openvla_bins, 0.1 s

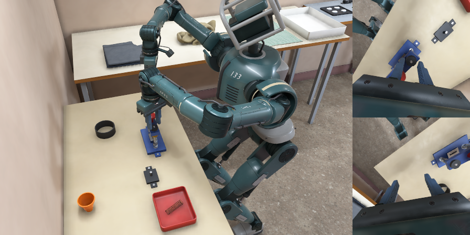R -103 -172 1318, 1 77 64, -5 64 -77, 68. L -86 23 1159, 2 78 63, -71 45 -54, 34. Base. Camera 1691, -1 -77 -63

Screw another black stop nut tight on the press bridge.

128 128 128 128 128 128 158 128 131 130 128 128 128 79 128 128 128
